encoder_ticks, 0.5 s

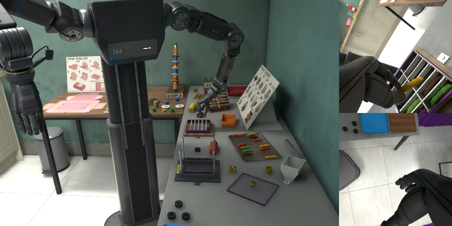R joints -43 129 21 99 119 -68 12, 420 -359 445, -70 -12 -71, 70 13 -71, 81, tips 13 -10 103, 18 89 104, 3 90 105, -11 90 102, -24 88 86. L joints -16 73 -100 76 23 38 -66, -117 417 93, 22 -12 -97, 53 85 1, 2, tips 13 -28 104, 13 -48 105, 6 -37 58, -9 -34 52, -18 -34 47. Torso joints 902. Base. Camera 1219 -265 716, -87 32 -37, 36 93 -6
1562,3521,2286,3172,3404,1276,2187,81,13,-10,103,18,89,104,3,90,105,-11,90,102,-24,88,86,1866,2881,905,2909,2312,2479,1293,2,13,-28,104,13,-48,105,6,-37,58,-9,-34,52,-18,-34,47,902,0,0,2048

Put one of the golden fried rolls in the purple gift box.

1562,3521,2285,3172,3404,1277,2187,81,13,-10,103,18,89,104,3,90,105,-11,90,102,-24,88,86,1823,2810,917,2809,2355,2546,1279,0,13,-32,104,14,-44,104,6,-37,58,-9,-34,52,-18,-34,46,902,0,0,2048
